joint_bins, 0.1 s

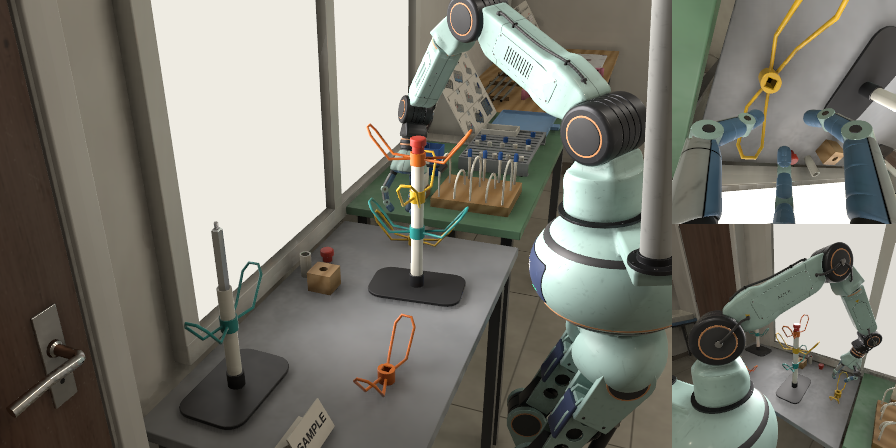R joints 47 53 89 27 49 -143, 386 -334 109, 8 32 -94, 25 91 33, 52, tips 0 -34 147, 29 17 147, -29 17 147. Torso joints 305. Base. Camera 249 1286 830, 18 -89 -43, -98 -18 -4

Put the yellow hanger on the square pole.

132 132 127 127 125 122 92 128 128 128 128 128 128 128 128 128 128 128 128 128
